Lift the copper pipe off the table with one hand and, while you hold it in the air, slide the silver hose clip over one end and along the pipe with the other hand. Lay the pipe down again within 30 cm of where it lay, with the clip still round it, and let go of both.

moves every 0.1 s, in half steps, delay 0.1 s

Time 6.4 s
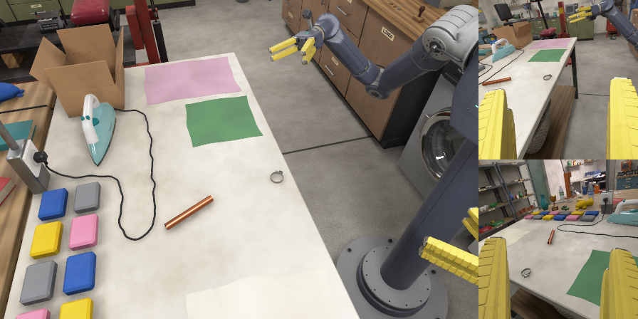C547 R535641497431507428432529568110e640694532 L599646335450513586587504550110e698689285

hold
R488504484501500499500 L489504512499498499500
R472510460507500496500 L473508532496496496500
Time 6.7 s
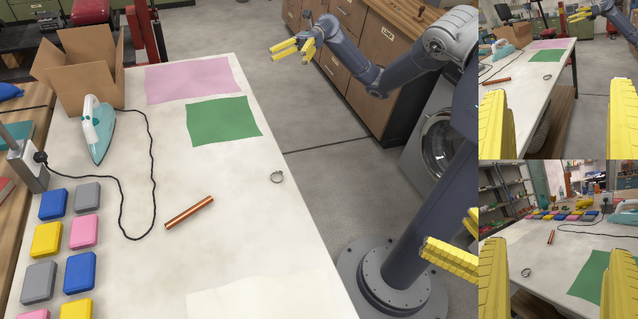C547 R535641497431507428432529568110e640694532 L599646335450514586587504550110e698689285

R455516435512500495500 L456514550493494493500
R448520421513500494500 L449518559489492491500
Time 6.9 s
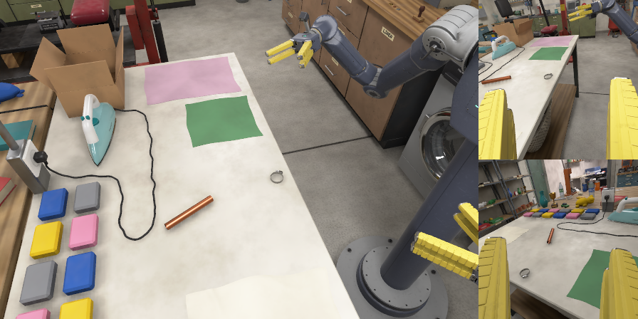C547 R531643492431511428433528569110e638693532 L595647340449516584586503551110e695689285

R444524413514500495500e435492499 L444520563489490491500e435506518
R444526413516502494500e431492495 L442522568489490491500e431508525
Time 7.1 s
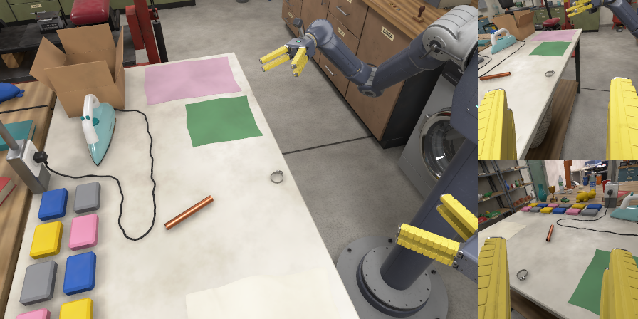C547 R525645482432516429433526570110e632692533 L589649346447521582584502554110e689689286

R444528413516502494500 L442524568491492490500e432504526
R442528415515500492460 L444526566491492490460e432502526
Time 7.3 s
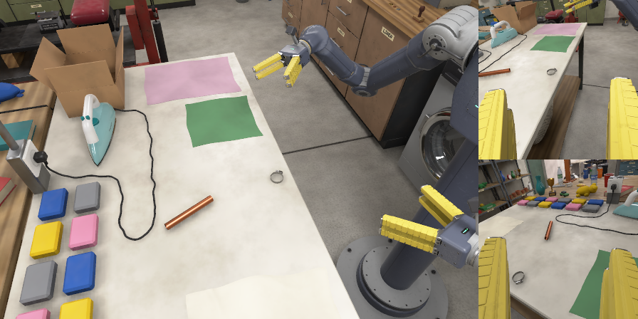C547 R519648473432521430434523572110e624692532 L583652354445526580583501556110e682690289

R442530415515500492460 L443528565489490491460e433502530
R442532415515502492460 L443528565489490491460e433500533
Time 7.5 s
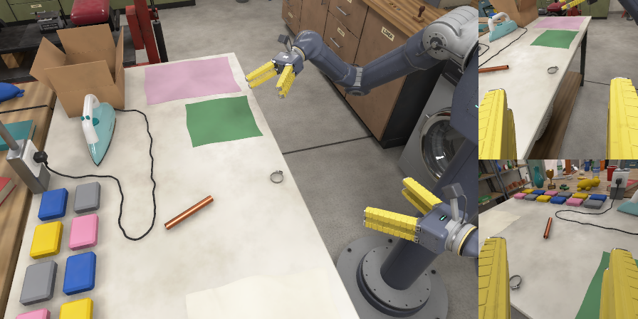C547 R512651464432527431435521573110e616690532 L577654361444531577581500558110e674691292

R444534413516500494500 L444530566489490491500e431500537
R442534415516500494500 L444532563489490491460e434498540
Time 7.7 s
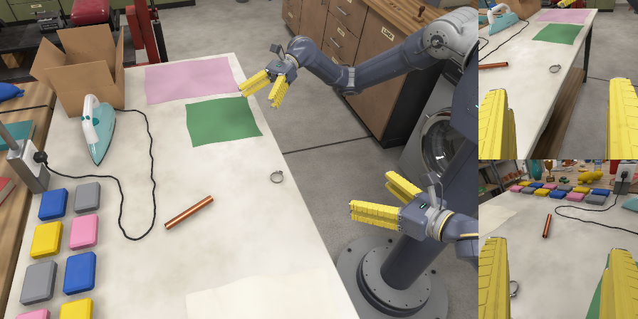C547 R506655454433532433436519574106e607688530 L570657368443536574579500561105e667691296

R444536416513500494460 L445534565489492491466e435498545
R444536416513500494460 L444534563491492490500
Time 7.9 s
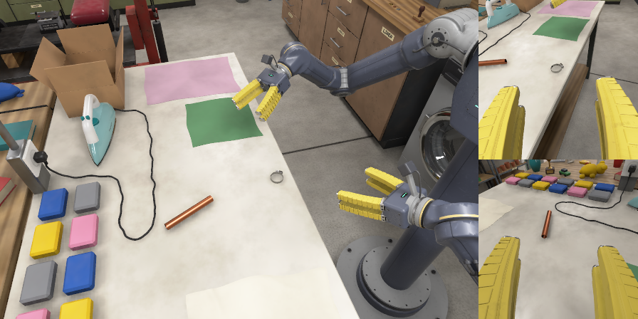C547 R499659443434538435436516575075e594686524 L563662377442541570577499564074e657691302

R444538416515500492472 L445534565491490490500
R444540416515502492500e427494434 L447536564489490491500
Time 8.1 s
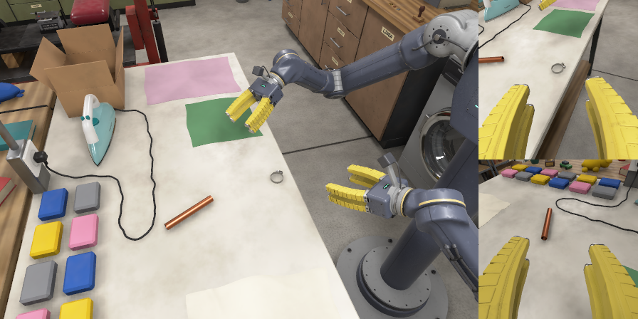C547 R492663434435543438436513576063e586685518 L557666384441546567575498567067e650690307

R445542418514502495500e435498424 L446538562489492491500
R447542416514500495500e439494423 L446540562489492491500
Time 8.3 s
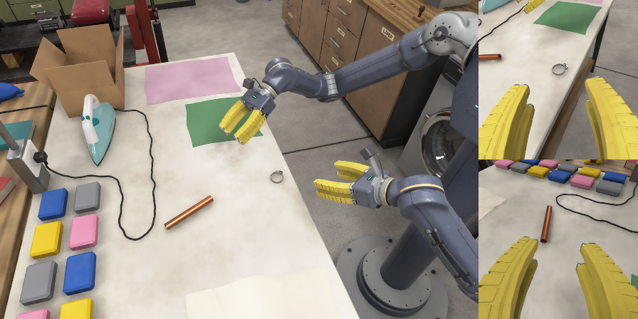C547 R488667427435547440437511577049e582685514 L553668389441549564573499568067e647690310

R445542418515500492500e441492422 L448542562491490490500
R445544418515500492500e444488419 L448540562491490490500e446476538
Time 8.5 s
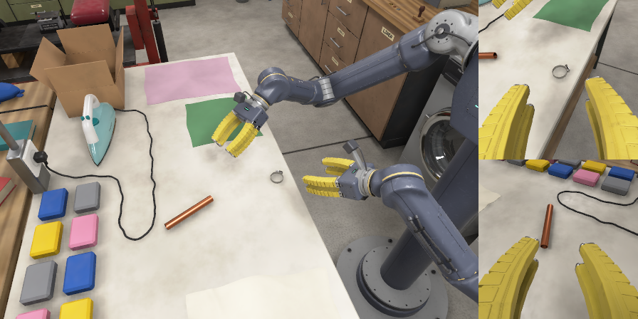C547 R480672416437553443437508577049e572684502 L545674397441555559570499571067e638689319

R447546416513500494500e441472434 L447542561489492491500e439460522
R447546416513500494500e438456448 L446544559489492491500e437448514
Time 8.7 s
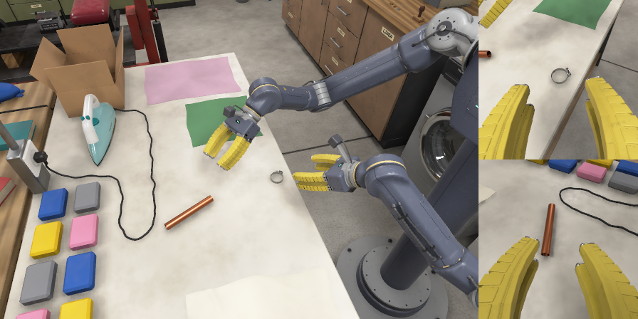C547 R475677407438557446437506578049e566681494 L540678404441559555568499573067e632684321

R448544423513500494500e439452450 L450542558492492491500e438446515
R452544428512500495500e448458442 L455540554492492491500e442446519
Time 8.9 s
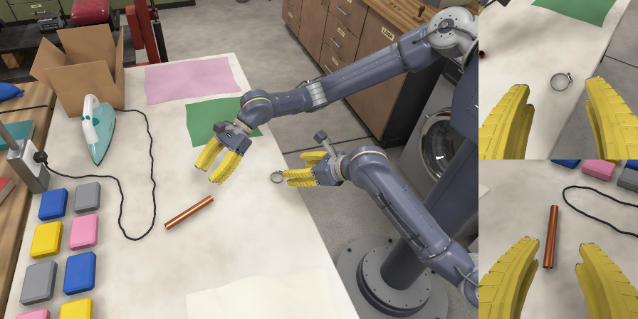C547 R470681401439560448437504578049e562678492 L535682409442562553566499575067e628681322

R462536440510500496500e461468444 L464534543492494494500e451452520
R471528456507500496500e474478453 L473526532495496497500e466468519
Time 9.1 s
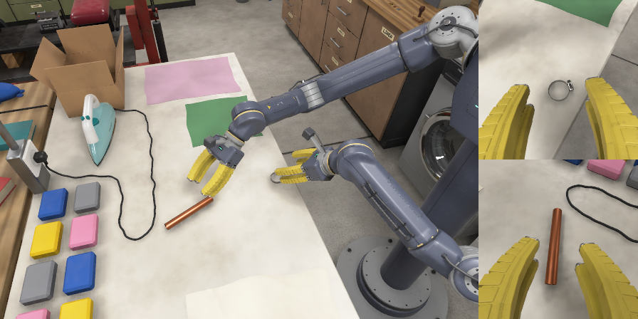C547 R464686392440564451437501578049e555672483 L530687415442566548564500577067e620673326

R484516474e486488469 L483516518497498497500
R493506490501500499500
